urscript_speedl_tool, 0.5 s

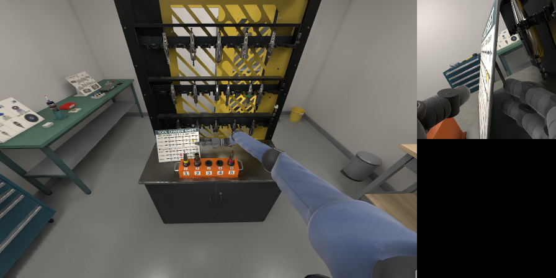R -88 716 859, -100 0 -2, -2 50 87, 42, tips 0 -33 177, 15 32 178, -15 31 178. Base. Camera 844, 0 62 78, 100 0 0

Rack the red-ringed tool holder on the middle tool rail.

speedl(in_tool([0.015, -0.009, -0.116, -0.02, -0.23, -0.11]), a=5)
rq_move(172)
set_thumb([0.000, 0.000, 0.000])
set_index([0.000, 0.000, 0.000])
set_middle([0.000, 0.000, 0.000])
set_base([0.000, 0.000, 0.002])
